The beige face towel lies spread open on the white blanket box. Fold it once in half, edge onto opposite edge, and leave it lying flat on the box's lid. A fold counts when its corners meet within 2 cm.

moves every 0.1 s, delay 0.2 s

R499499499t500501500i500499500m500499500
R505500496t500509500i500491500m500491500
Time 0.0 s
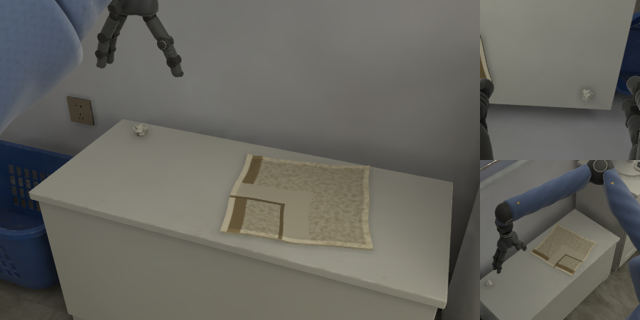C532 R445599510500600500407500536152t500408677i515590678m485590678e505481424

R514501490500499500500t500512500i500488500m500488500
R524503484t500511499i500489499m500489499
R532504478500498500500t500508499i500490499m500490499
R538505475t500506500i500489500m500489500e531502476
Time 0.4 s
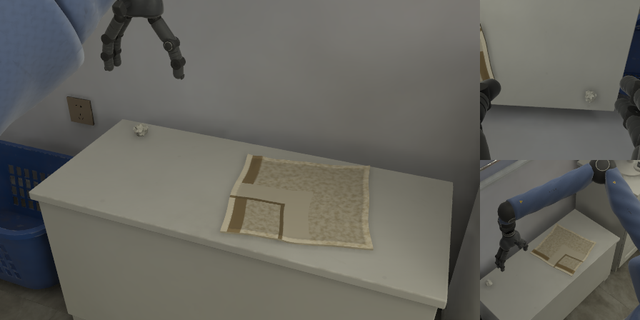C532 R450600507500600500406500535136t500420677i515578678m485578678e510482421

R541506473500498500500t500506500i500488500m500488500e532501472
R543507471500498500500t500506500i500488500m500488500e533503470
R544508470500498499500t500507500i500488500m500488500e534505469
R544507471500498499500t500508500i500488500m500488500e532506469
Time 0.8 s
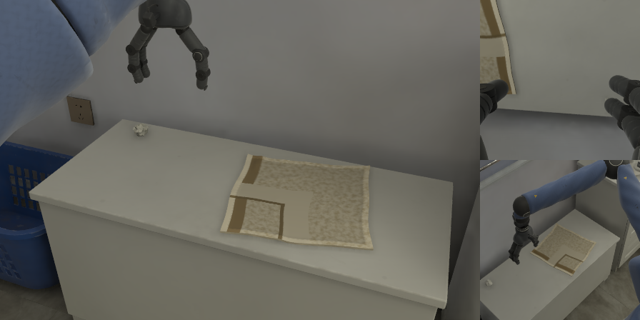C532 R467603496499600500405499532114t500428677i515564678m485564678e524482409

R544508471499498499500t500508500i500488500m500488500e530507469
R544508471499498500500t500509500i500488500m500488500e529508468
R544508471500498500500t500509500i500488500m500488500e528507467
R543509471500498500500t500510500i500488500m500488500
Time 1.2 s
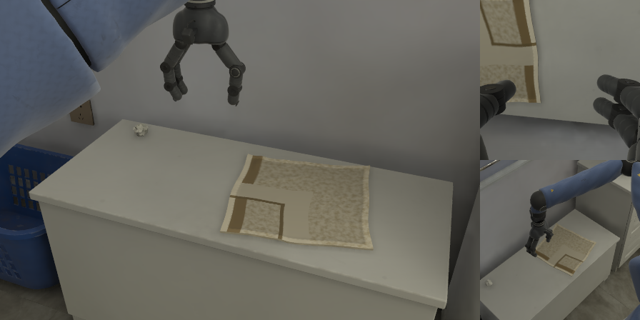C532 R486607484500600500405500530090t500438677i515550678m485550678e537484395

R543510470499498499500t500510500i500488500m500488500
R544511471499498499500t500510500i500488500m500488500e524511467
R543511472500498499500t500512500i500488500m500488500e522510466
R542512472500498499500t500512500i500495500m500495500e522511465
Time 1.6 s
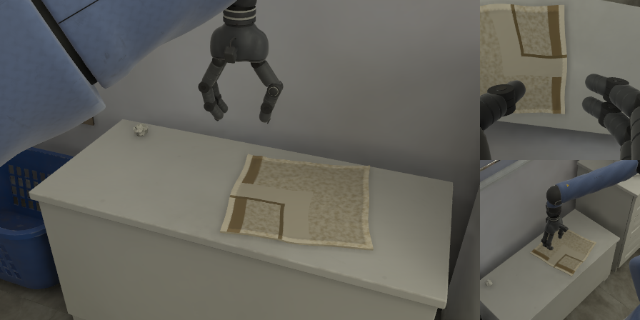C532 R505612472500600500404500527064t500450677i515536678m485536678e549487380

R543513471500498499500t500512500i500495500m500495500e521513465
R542514472500497500500t500512500i500497500m500497500e524525465
R542516472t500504500i500499500m500499500e524532465
R542519472500498499500t500506499i500494499m500494499
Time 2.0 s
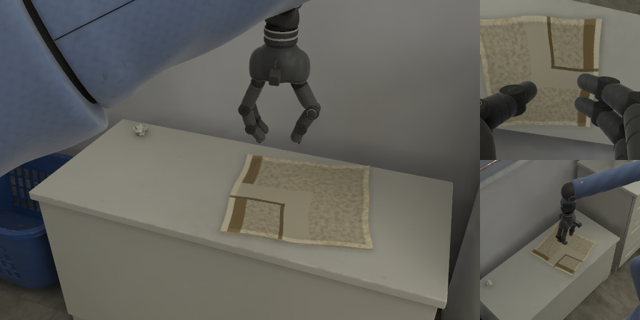C532 R523618460499600500403499523041t500464677i515528678m485528678e558493365

R541520472499498499500t500504500i500499500m500499500
R538522474500498499500t500507498i500496499m500496499
R537525475500498499500t500514496i500491497m500491497
R536529476500498499500t500502500i500499500m500499500e513530475
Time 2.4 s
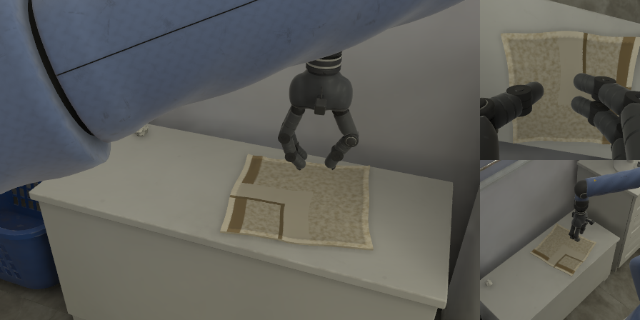C532 R540627449499600500402499520032t500471676i515525678m485525678e566503350

R533532478i500504501m500504501e512532477
R527532482
R519529487t500497501e507527488
R512523491e506526491
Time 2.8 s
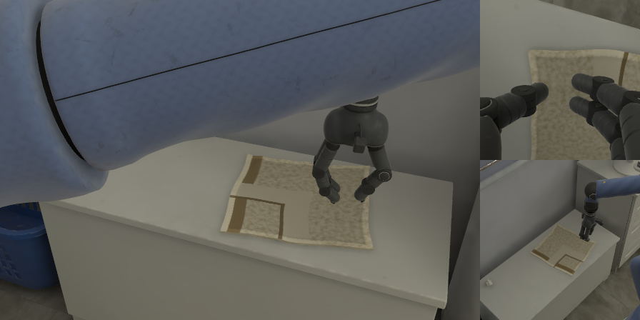C532 R554641440499600500402500519029t500473676i515525678m485525678e570515341

R508518493
R504510497
hold
hold
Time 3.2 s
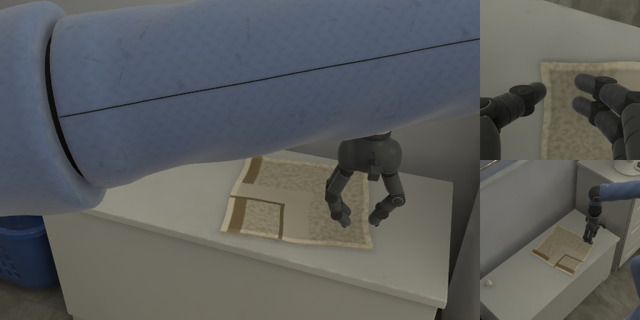C532 R558649437500600500402500519032t500472676i515526678m485526678e572522338

R499497500500499500500
hold
R500499500
R500501499
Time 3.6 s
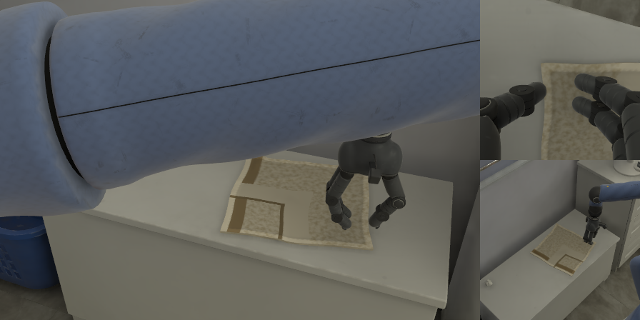C532 R558649437500600500402500518032t500472676i515526678m485526678e572522338

R500503499
R500504499
R500504499
R500504499
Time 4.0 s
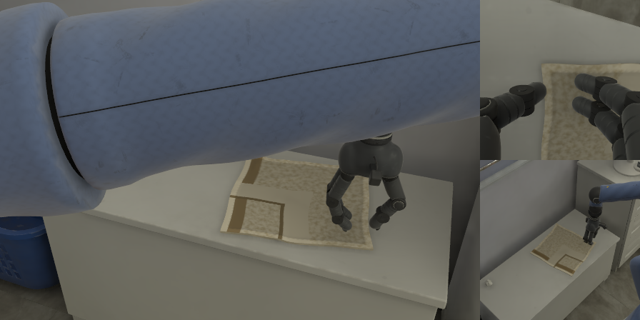C532 R558651437500600500402500518032t500472676i515526678m485526678e572522339

R500504499
R500505499
R500504499
R500504499e501508500
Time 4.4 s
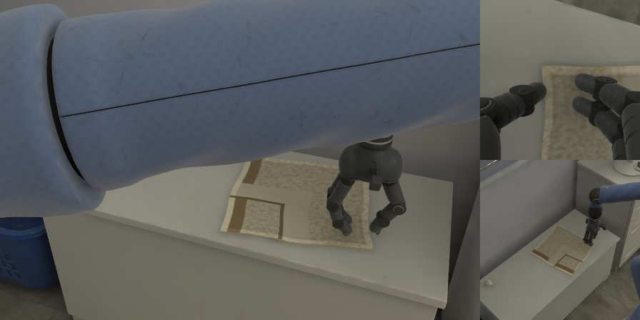C532 R559653437500600500402500518032t500472676i515526678m485526678e572524339

R500504499e501509500
R499505499e501510500
R499504500
R499504500
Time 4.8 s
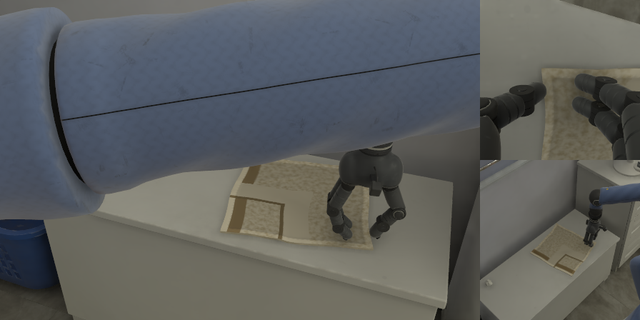C532 R559656437500600500402500518032t500472676i515526678m485526678e572526339

R499504500
R500504499
R500504499
R499504500
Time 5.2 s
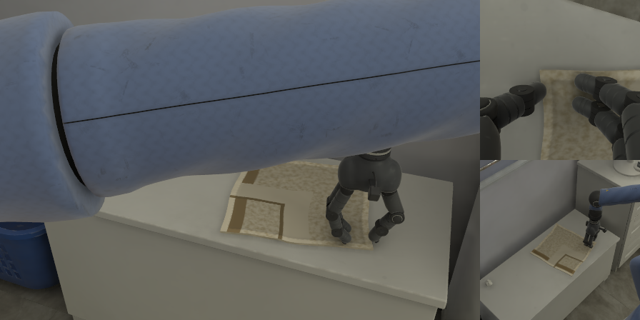C532 R559658437500600500402500518032t500472676i515526678m485526678e572528339

R499505500
R500498499m500501501
Ri500501501
Ri500501501
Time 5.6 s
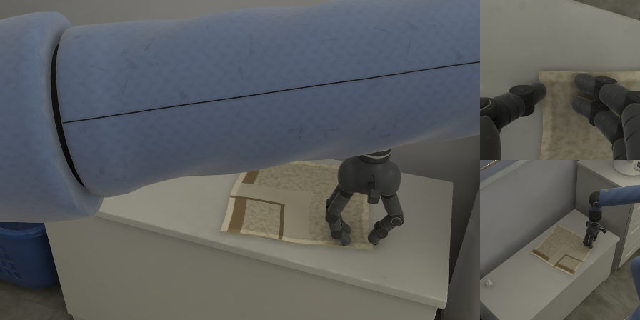C532 R559659437499600500402499518031t500472676i515526677m485526677e572528339

hold
Ri500501501m500501501
R499499500
hold
R499500500
R498501500500500499500i500499500m500499500
R495500500t500505499i500496499m500496499
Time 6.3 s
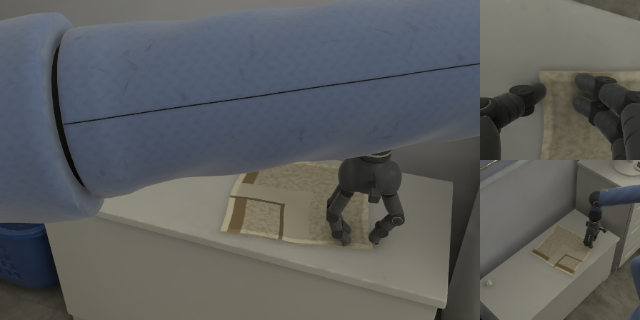C532 R559659437500600500402500518032t500472676i515526678m485526678e572528339

R493500501t500509497i500493498m500493498
R492500501t500512497i500492498m500492498
R492500501t500509497m500493498
R492500501t500506498i500495499m500495499
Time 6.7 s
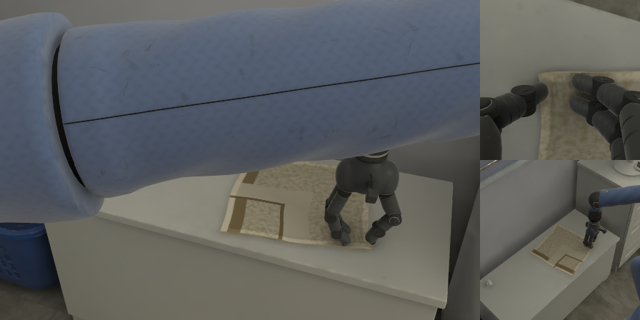C532 R557659437500600500402500518020t500478675i515520676m485520676e572528340

R492500501t500504499i500496500m500496500
R492500501t500503500
R494500501t500503500i500498500m500498500
Rt500504499i500498500m500498500
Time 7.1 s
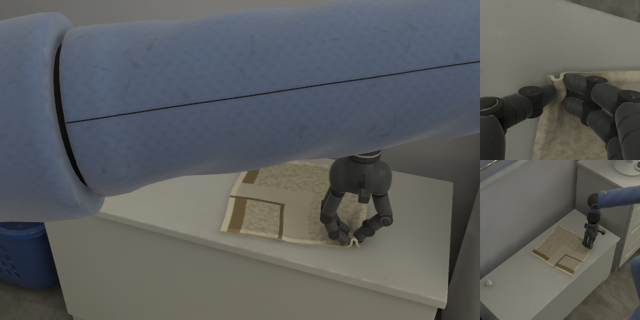C532 R554659438500600500402500518005t500485673i515513675m485513675e572528341

Rt500505499i500498500m500498500
R499500499i500498500
Ri500498500m500498500
Rt500505498i500497500m500498500
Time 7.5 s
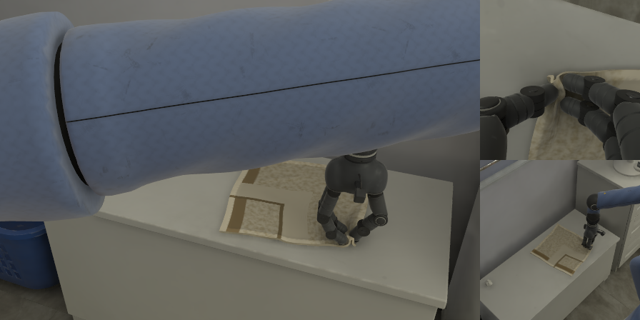C532 R553659438500600500402500518002t500487674i515511675m485511675e572528342

Rm500498500
R499494500
R499487500t500505499m500497500
R496478501
R492468503i500497500
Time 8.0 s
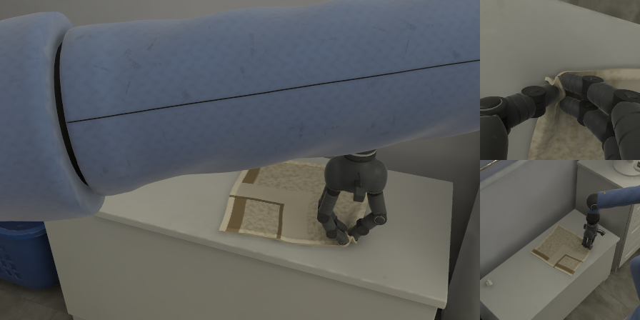C532 R553657438500600500402500518000t500488674i515511675m485511675e572528341

R486462507t500506498i500496499m500496499
R479460510m500495499e496483510
R472462512i500496499e495482515
R466466513t500507498i500495499e494484519
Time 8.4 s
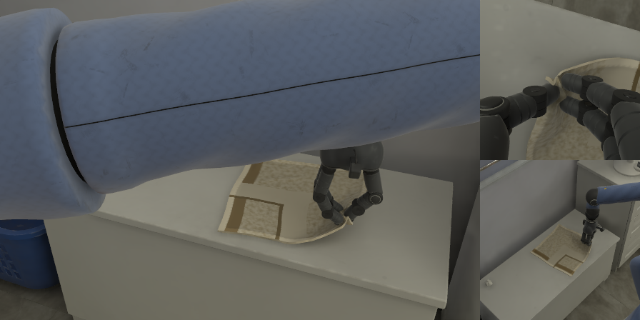C532 R548644441500600501402500518000t500488674i515510676m485510676e571523341

R462473512499501500500m500495498e494488521
R458479511t500507497e493489524
R455487508t500508497i500494498m500494498e494494523
R453496505e494497523
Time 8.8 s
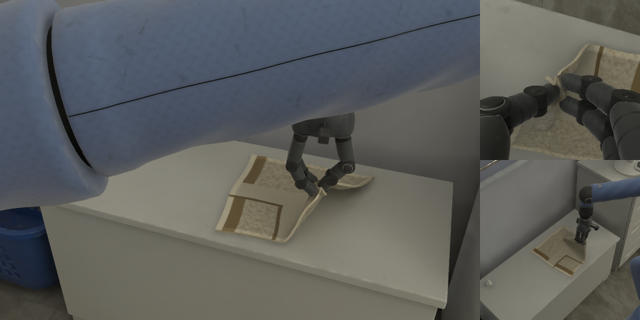C532 R533632446501600500402501519000t500489675i515510676m485510676e569516349

R454507501e495502522
R457517497m500493498e496507520
R463527494e498513517
R470535492e499518515
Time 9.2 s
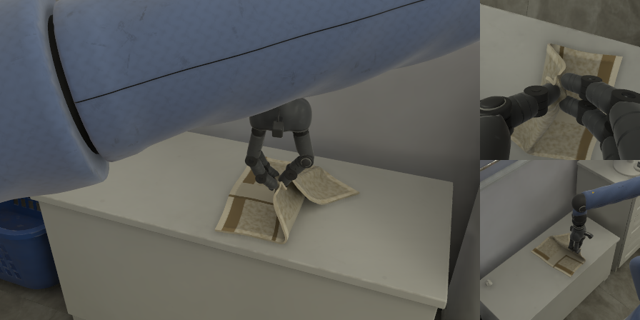C532 R514635447501600500402501519000t500489675i515510676m485510677e566515360

R478536493e500520512
R486535494i500494498e501520508
R492529496e501517505
R496521498t500509496e501513503
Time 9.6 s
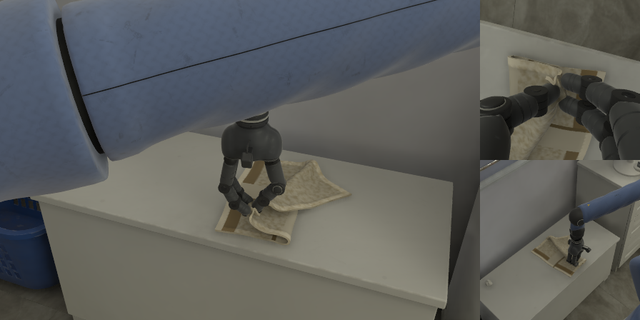C532 R505650444501600499402501519000t500488675i515510677m485510677e565522366

R498512499e501508501
hold
hold
hold
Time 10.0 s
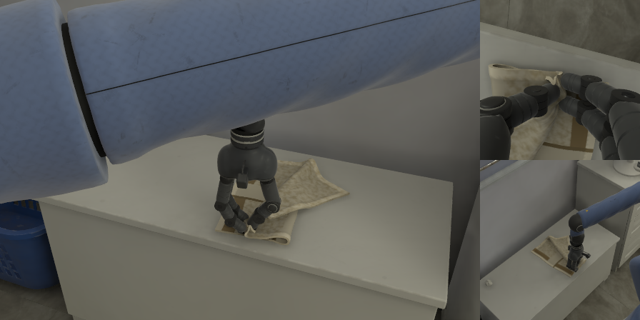C532 R504656443501600499402501519000t500488675i515510677m485510677e565526368

R500499500
R500499500500501500500
R499498500
hold
hold
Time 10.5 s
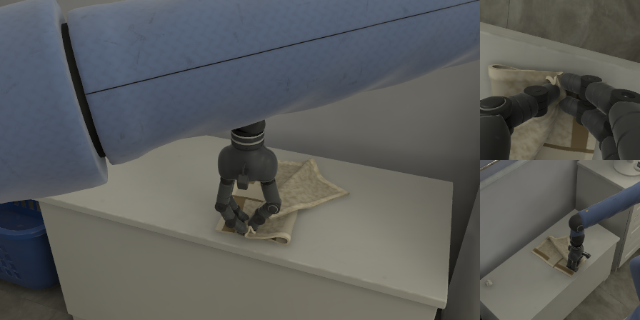C532 R504656443500600499402500519000t500488675i515510677m485510677e565526368

hold
R500488500
R502477500
R505466501
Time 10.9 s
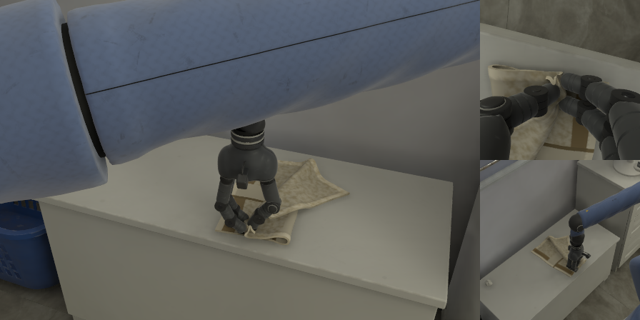C532 R504655443500600499402500520000t500488675i515510677m485510677e565525367

R508461502e502483487
R514460503e502481485
R520462504e502482484
R527467505
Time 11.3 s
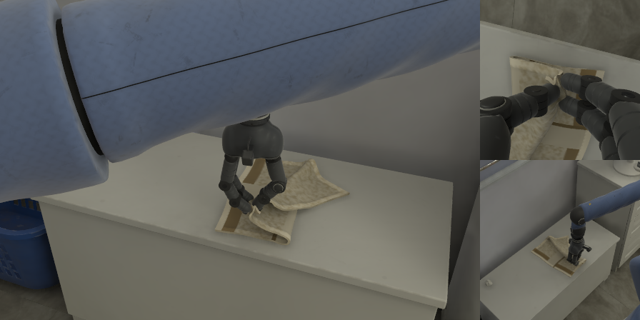C532 R508640444500600500402500519000t500488675i515510677m485510677e566518362

R531472507
R530482507
R523490505
R504497502
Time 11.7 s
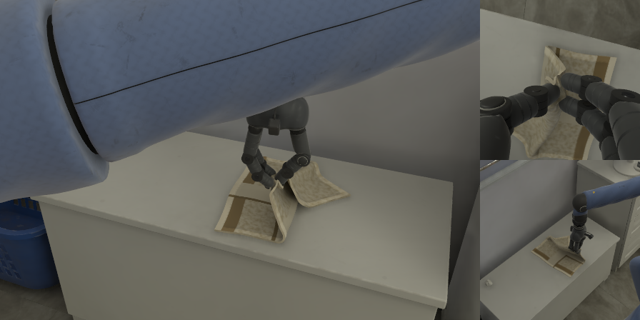C532 R520629447500600500402500520000t500488675i515510677m485510677e567514355

R485501499
R470506497
R465512496e496503517
R465520496e495506520
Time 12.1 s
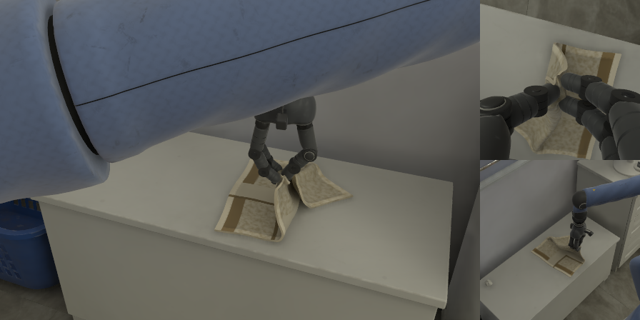C532 R517630447500600499402500520000t500488675i515510677m485510677e566514358

R467526497
R472532497
R478534497
R485533497e498518513
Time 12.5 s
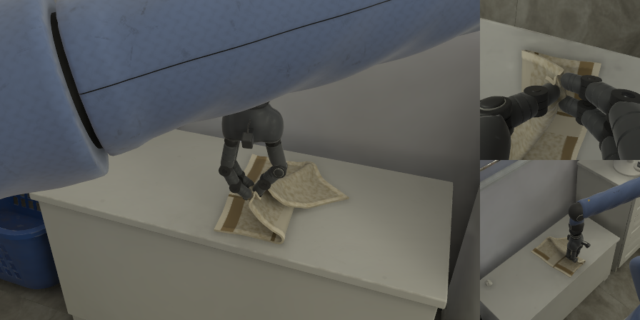C532 R504641446501600499402501520000t500488675i515510677m485510677e564518367

R491529499
R495522499
R497515499
R499507499
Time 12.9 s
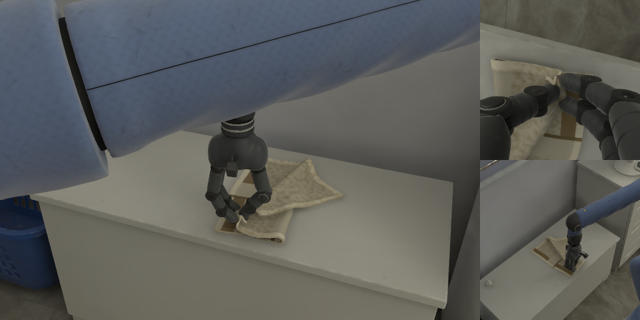C532 R499654445501600499402501519000t500488675i515510677m485510677e563524372

hold
hold
R499498500
hold
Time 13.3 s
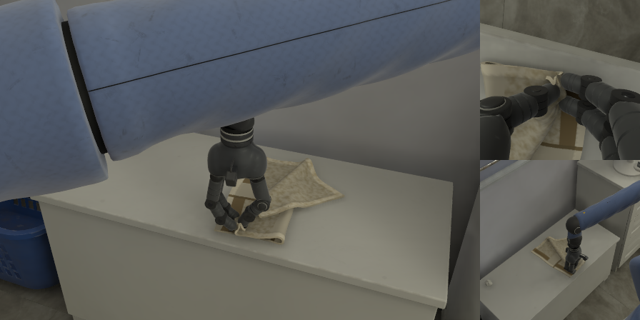C532 R499656445500600499402500520000t500488675i515510677m485510677e563526372

hold
R499498500
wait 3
R499497500t500507497i500495498m500495498
Rt500502499i500499500m500499500
R499497499t500488501i500512501m500512501
R500495499t500484501i500517501m500517501
R502486501t500484501i500517501m500517501
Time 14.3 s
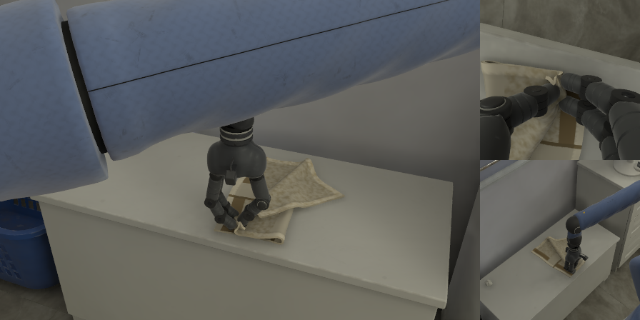C532 R499655445500600499402500519000t500488676i515510677m485510677e563526372

R505478503t500492500i500509500m500509500
R514473509i500503500m500503500e502486491
R524473515e501487492
R534477521e501490493
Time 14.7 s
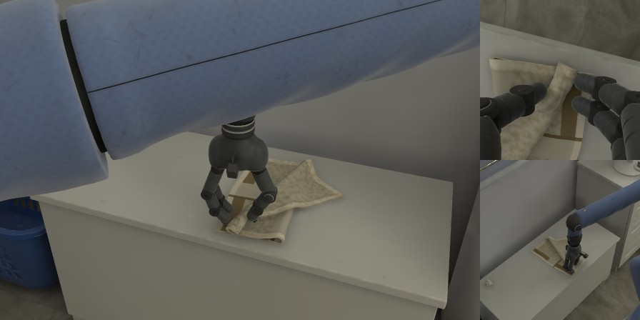C532 R501650446500600500402500519033t500472676i515527678m485527678e564522369

R541484524500501500500e501494494
R544491527500502500500e500499499
R545497527500503499500e499503504
R545502528501502499500e498504507
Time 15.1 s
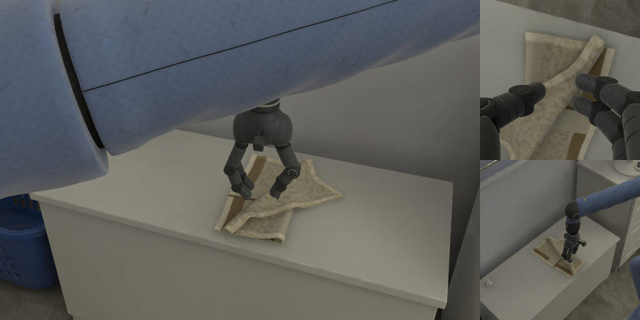C532 R516642455500600499402500520033t500472676i515527678m485527678e564518367

R544506527501502499500e498505508
R543510526501502499500e497507511
R540512525
R534514521501501499500
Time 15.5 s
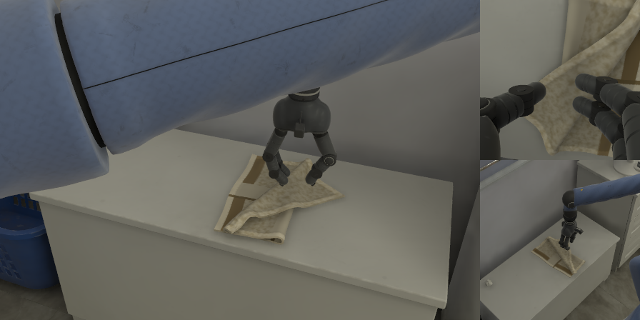C532 R535643467499600499403499524033t500472676i515527678m485527678e563520371

R526514516501502499500
R518513511
R511509508
R505505503
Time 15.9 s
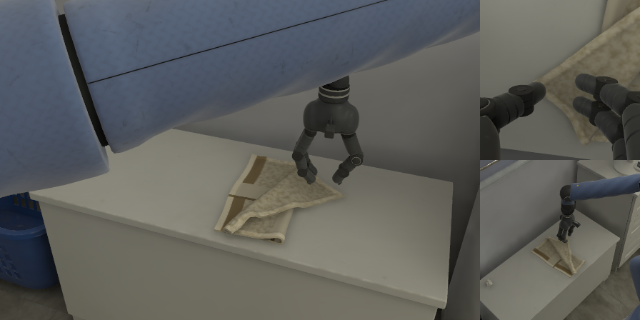C532 R548650475499600500403499526033t500472676i515527678m485527678e561524376

hold
hold
R499498500
R499499500
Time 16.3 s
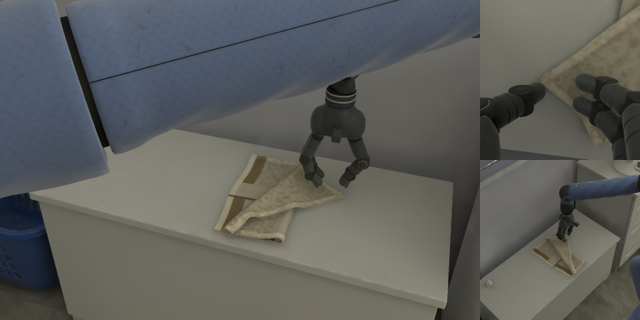C532 R550652476500600500403500526033t500472676i515527678m485527678e561524376

R499506500
R499512499500501500500
R499514499
R499511499500501500500
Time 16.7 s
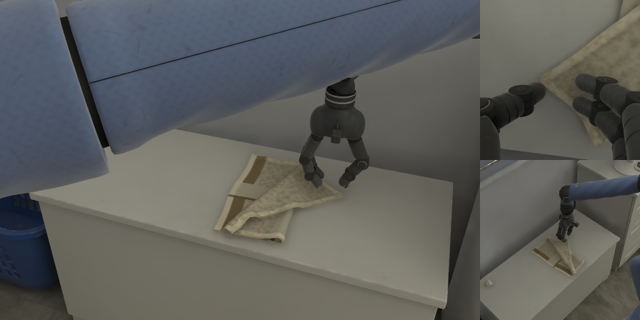C532 R550654476500600500403500526033t500472676i515527678m485527678e561526377

R499507499
R499504500
R499502500t500501500i500499500m500498500
Rt500505499i500497499m500496499
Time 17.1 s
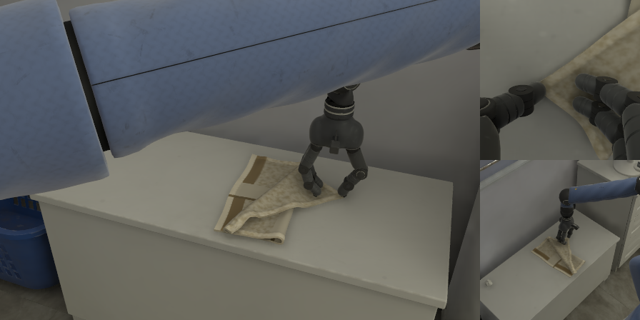C532 R550658476500600500404500527033t500472676i515527678m485527678e561528378

R497501500t500509498i500494499m500493499
R495501501t500511497i500492498m500492498
R493501501t500509497i500493498m500493498
R493500501t500506498i500494499m500494499
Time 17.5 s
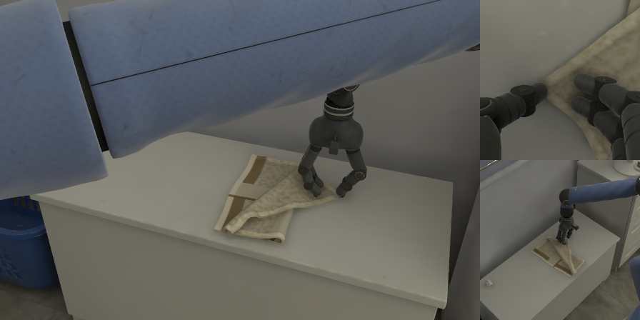C532 R549659477500600500404500527023t500478675i515523677m485522677e561529378

R492500501t500504500i500496500m500495500
R492500502t500503500i500497500
R492500502t500503500i500498500m500498500
R492500502t500504499i500498500m500498500
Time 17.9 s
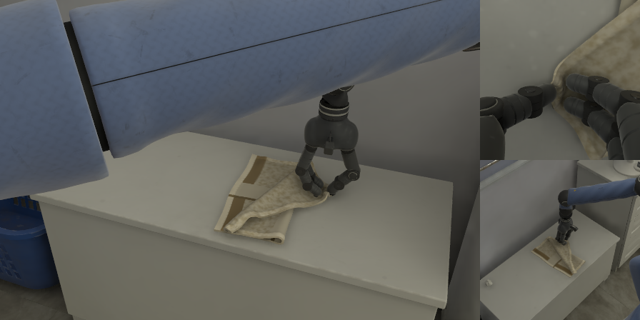C532 R547659477500600500404500527006t500485673i515515675m485514675e560529379

Ri500498501
R497500500i500498501m500499501
Rt500502500m500499501
Rt500503500i500498500m500498500
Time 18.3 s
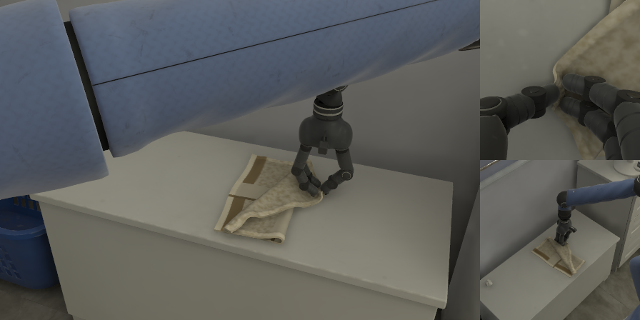C532 R545659478500600500404500527000t500489672i515511675m485510675e560529380

hold
Rt500503499i500498500m500498500
R499498500t500503499
R499494500500503500500i500498500
R499490501500506500500t500504499i500497500m500497500
R498482504500509500500
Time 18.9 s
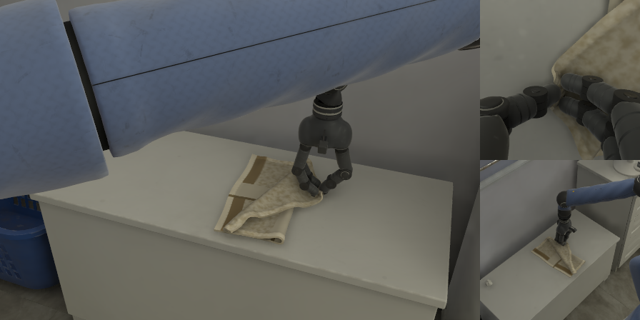C532 R545659478500600500404500528000t500490673i515510675m485509675e560529380

R496476507500512500500t500504499
R495474512500514499500t500505499i500496499m500496499
R493474517500515499500
R491476520500515500500m500495499
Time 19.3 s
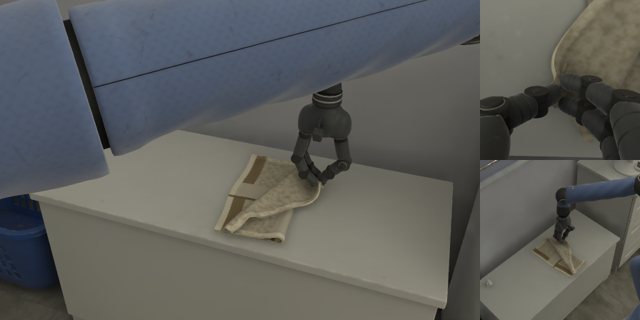C532 R544651481500600500410500543000t500491673i515509676m485509676e560527380

R489479521500515500500t500505498i500495498m500495498e489495520
R486483523500515500500e486493524
R483486524500515500500t500506498m500495498e483486526
R481490523500515500500e483489525
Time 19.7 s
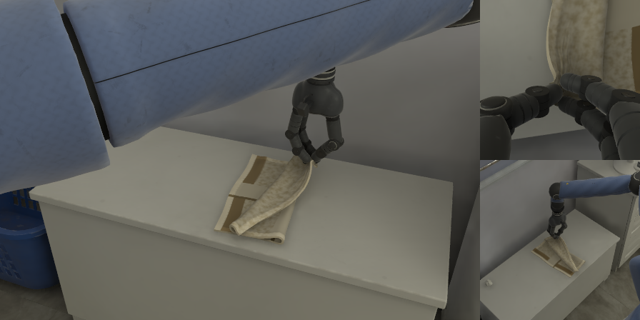C532 R540642490500600500422500562000t500491674i515509676m485508676e555523388

R479492522500516499500
R477498520500516500500i500494498m500495498
R475502518501515500500
R474507515501515500500
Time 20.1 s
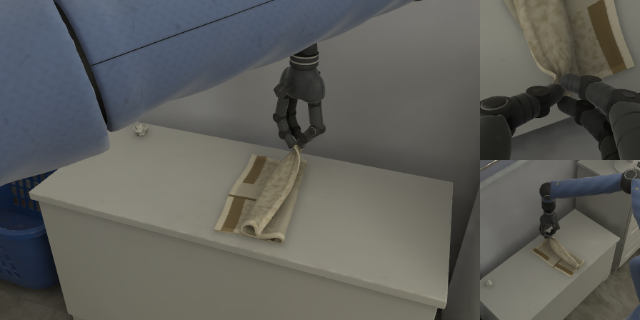C532 R531640499500600500438500578000t500492674i515509676m485507676e549521398

R474510513500515500500m500496499
R476516510500516500500
R478519508501515500500e490516516
R484521505501512500500t500506498m500497499
